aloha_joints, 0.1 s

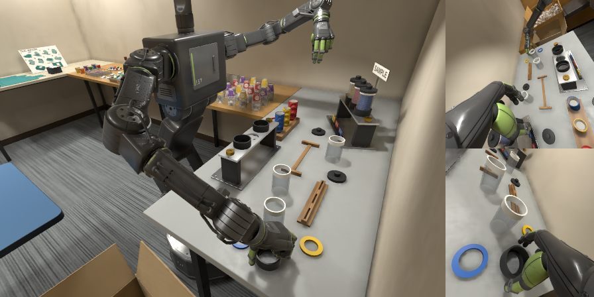R joints 74 51 -104 59 136 -45 -76, 549 -342 30, 0 -1 -100, 52 86 -1, 85, tips 15 -3 124, 24 97 126, 6 97 125, -10 41 66, -21 39 60. L joints 104 82 -79 98 121 -86 -41, 400 371 367, 1 -1 -100, -47 88 -1, 46, tips 15 -16 124, 24 -77 126, 6 -77 125, -10 -41 66, -22 -39 60. Torso joints 464. Base. Camera 683 -685 573, -52 67 -53, 81 58 -6
[1.812, 1.433, -1.378, 1.707, 2.114, -1.500, -0.707, 0.48, 0.015, -0.016, 0.124, 0.024, -0.077, 0.126, 0.006, -0.077, 0.125, -0.010, -0.041, 0.066, -0.022, -0.039, 0.060, 1.295, 0.894, -1.807, 1.029, 2.368, -0.791, -1.327, 0.89, 0.015, -0.003, 0.124, 0.024, 0.097, 0.126, 0.006, 0.097, 0.125, -0.010, 0.041, 0.066, -0.021, 0.039, 0.060, 0.464, 0.000, 0.000, 0.000]

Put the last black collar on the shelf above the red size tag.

[1.812, 1.432, -1.379, 1.707, 2.114, -1.500, -0.708, 0.49, 0.015, -0.016, 0.124, 0.024, -0.077, 0.126, 0.006, -0.077, 0.125, -0.010, -0.041, 0.066, -0.021, -0.039, 0.059, 1.296, 0.895, -1.808, 1.030, 2.367, -0.790, -1.325, 0.83, 0.015, 0.002, 0.124, 0.024, 0.093, 0.126, 0.006, 0.092, 0.125, -0.010, 0.041, 0.066, -0.021, 0.039, 0.060, 0.464, 0.000, 0.000, 0.000]
